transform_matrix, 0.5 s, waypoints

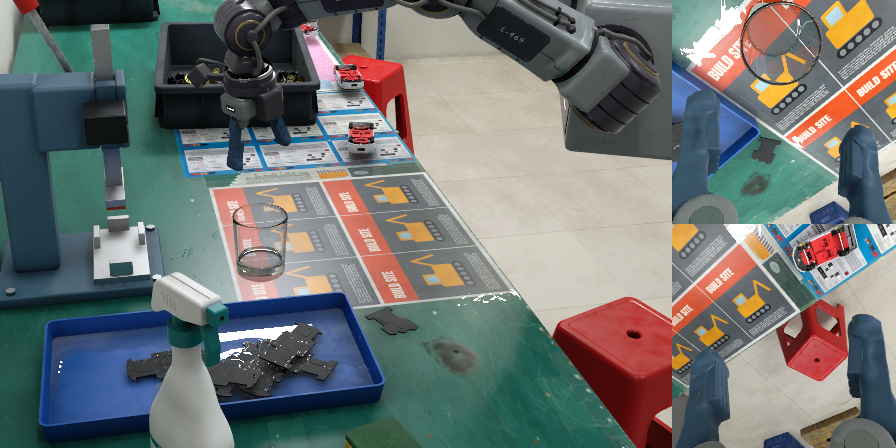R 447 -211 361, 0 0 -100, 0 -100 0, 72. L 493 223 204, -8 -13 -99, -57 -81 15, 72. Base. Camera 198 1383 713, 14 -88 -46, -98 -17 3
right matrix: 1.000 0.000 -0.001 0.447 0.000 -1.000 0.000 -0.211 -0.001 0.000 -1.000 0.361; gripper: 0.072
left matrix: 0.816 -0.573 -0.079 0.493 -0.578 -0.806 -0.127 0.223 0.008 0.149 -0.989 0.204; gripper: 0.072
base: 0.000 0.000 0.000

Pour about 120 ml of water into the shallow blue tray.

right matrix: 1.000 0.000 0.000 0.447 0.000 -1.000 0.000 -0.211 0.000 0.000 -1.000 0.361
left matrix: 0.816 -0.572 -0.086 0.491 -0.579 -0.806 -0.127 0.223 0.004 0.153 -0.988 0.205
